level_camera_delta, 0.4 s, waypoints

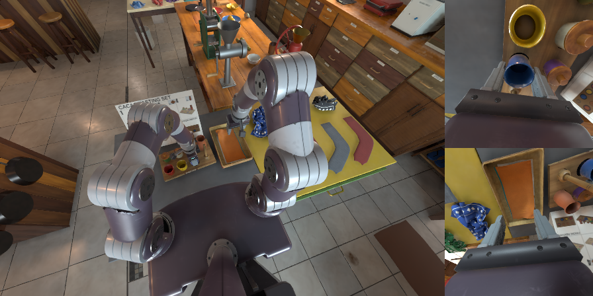R 65 613 449, -5 99 15, -96 0 -29, 60. L -164 770 359, 0 100 1, -37 -1 93, 55. Base. Camera 845, 0 87 49, 100 0 0

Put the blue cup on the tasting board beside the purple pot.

R500500500 L501504501500500500495
